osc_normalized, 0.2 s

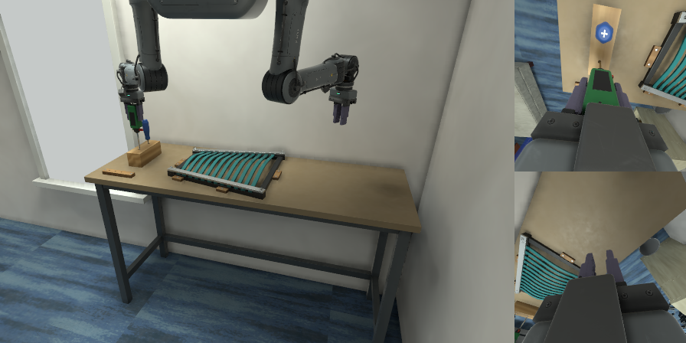R 301 -391 286, 0 0 -100, -61 -79 0, 23. L 282 529 229, 0 1 -100, 0 -100 -1, 47. Base. Camera -971 -414 641, 87 25 -42, 27 -96 0

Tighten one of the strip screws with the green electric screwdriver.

[0.000, 0.000, 0.000, 0.000, 0.000, 0.000, 0.50, 0.080, -0.208, 0.092, -0.010, -0.010, 0.047, 0.22, 0.000, 0.000, 0.000]
